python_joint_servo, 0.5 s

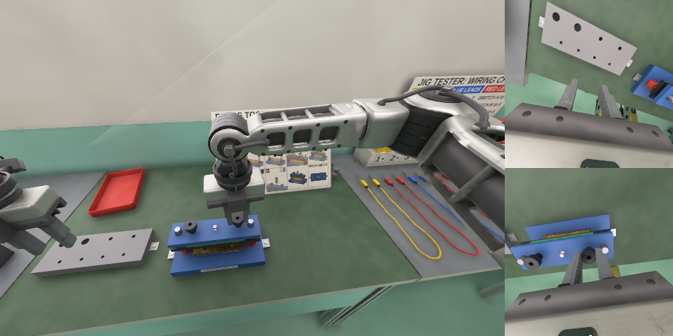R joints 95 16 -95 105 -87 86 -97, 368 0 138, 0 0 -100, 10 -100 0, 25. L joints 102 85 -98 124 93 -92 -131, 331 353 157, 0 0 -100, 19 -98 0, 39. Torso joints 341. Base. Camera 125 -9 476, 78 -8 -62, -10 -99 0
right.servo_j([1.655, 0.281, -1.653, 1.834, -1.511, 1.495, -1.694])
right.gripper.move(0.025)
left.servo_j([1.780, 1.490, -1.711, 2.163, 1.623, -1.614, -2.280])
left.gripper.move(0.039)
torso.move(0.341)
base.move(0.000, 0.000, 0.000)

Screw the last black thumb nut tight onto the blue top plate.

right.servo_j([1.698, 0.277, -1.696, 1.835, -1.476, 1.455, -0.583])
right.gripper.move(0.000)
left.servo_j([1.788, 1.489, -1.713, 2.161, 1.628, -1.619, -2.281])
torso.move(0.339)
